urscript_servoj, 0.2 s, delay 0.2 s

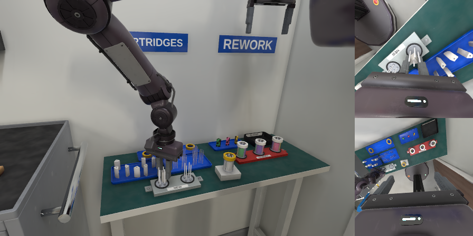R joints 153 -5 -137 100 -25 54 -160, 443 30 496, 0 0 -100, 0 -100 0, 110. L joints 37 67 -84 93 -46 -21 75, 329 362 43, 0 1 -100, 53 85 0, 20. Torso joints 924. Base. Camera -216 367 439, 94 -8 -34, -8 -100 2
servoj([2.6757, -0.0889, -2.3877, 1.7402, -0.4447, 0.9476, -2.7879]) # right
rq_move(0) # right
servoj([0.6466, 1.1638, -1.4728, 1.6241, -0.8036, -0.3668, 1.3130]) # left
rq_move(208) # left
set_torso([0.924])
set_base([0.000, 0.000, 0.0000])

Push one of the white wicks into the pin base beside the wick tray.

servoj([2.6751, -0.0900, -2.3875, 1.7385, -0.4448, 0.9485, -2.7878]) # right
servoj([0.6457, 1.1614, -1.4730, 1.6176, -0.8024, -0.3628, 1.3099]) # left
rq_move(173) # left
set_base([0.000, 0.000, 0.0003])
